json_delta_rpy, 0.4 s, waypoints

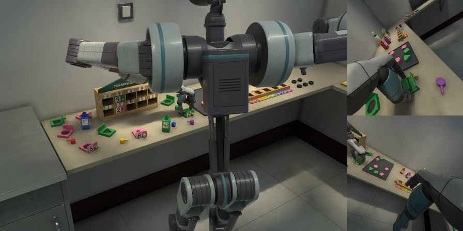R 386 -513 326, -1 0 -100, 97 23 -1, 119, tips 21 -14 152, 30 130 154, 6 130 155. L 554 -21 34, 0 -1 -100, -48 88 -1, 25, tips 21 -27 153, 22 -89 155, 9 -55 79. Camera -1004 349 897, 85 -16 -49, -18 -98 2

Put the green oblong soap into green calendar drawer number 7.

{"right": {"position": {"x": 0.1, "y": 0.0, "z": 0.1}, "thumb": {"thumb_x": -0.1, "thumb_y": 0.1, "thumb_z": 0.0}, "index": {"index_x": 0.0, "index_y": -0.1, "index_z": 0.0}, "middle": {"middle_x": -0.1, "middle_y": 0.0, "middle_z": 0.0}}, "left": {"position": {"x": 0.0, "y": 0.1, "z": 0.4}, "grip": 0.26, "thumb": {"thumb_x": 0.0, "thumb_y": 6.2, "thumb_z": 0.0}, "index": {"index_x": -1.0, "index_y": -5.7, "index_z": 0.0}, "middle": {"middle_x": 0.0, "middle_y": 1.0, "middle_z": 4.0}}}
